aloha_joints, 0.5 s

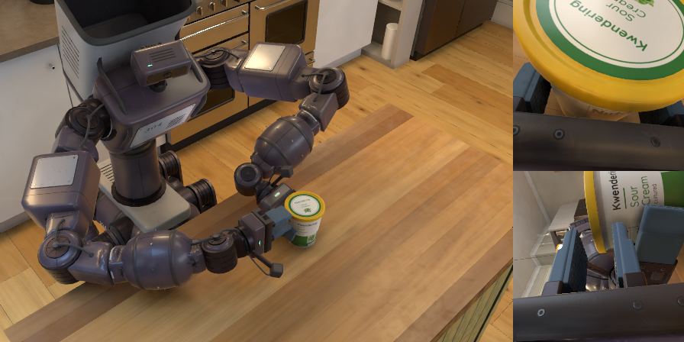R joints 93 59 -49 92 -24 36 14, 783 -37 1051, 10 100 0, 0 0 -100, 27. L joints 129 48 -97 111 -159 92 111, 782 30 991, 95 15 -26, 16 -99 0, 79. Torso joints 97. Camera 1380 -683 1959, -55 52 -66, 67 74 2
[2.243, 0.836, -1.691, 1.938, -2.773, 1.608, 1.942, 0.84, 1.623, 1.036, -0.860, 1.599, -0.412, 0.621, 0.251, 0.29, 0.097]

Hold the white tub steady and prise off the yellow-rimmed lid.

[2.243, 0.836, -1.691, 1.937, -2.773, 1.608, 1.942, 0.79, 1.640, 1.014, -0.875, 1.591, -0.423, 0.604, 0.258, 0.29, 0.097]
